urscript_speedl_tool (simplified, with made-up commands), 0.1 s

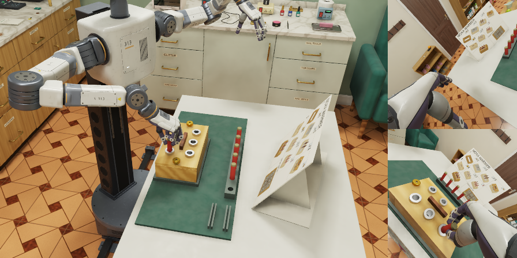R -74 809 1055, 0 100 0, 100 0 7, 10, tips 14 34 124, 23 59 125, 6 60 125, -10 43 56, -22 42 51. L 254 617 1590, 0 100 0, -78 0 62, 96, tips 15 12 123, 21 -106 124, 4 -106 125, -13 -107 122, -28 -104 102. Base. Camera 1810, 1 58 81, 100 -2 0

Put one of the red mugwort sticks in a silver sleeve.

right: speedl(in_tool([0.000, 0.000, -0.010, 0.00, 0.00, 0.00]), a=5)
right: rq_move(235)
right: set_thumb([0.000, -0.030, 0.005])
right: set_index([0.000, 0.015, 0.005])
right: set_middle([0.000, 0.020, 0.005])
right: set_ring([0.000, 0.000, 0.000])
right: set_little([0.000, 0.000, 0.000])
left: speedl(in_tool([0.000, 0.000, 0.000, 0.00, 0.00, 0.00]), a=5)
left: rq_move(0)
left: set_thumb([0.000, 0.000, 0.000])
left: set_index([0.000, 0.000, 0.000])
left: set_middle([0.000, 0.000, 0.000])
left: set_ring([0.000, 0.000, 0.000])
left: set_little([0.000, 0.000, 0.000])
set_base([0.000, 0.000, 0.00])
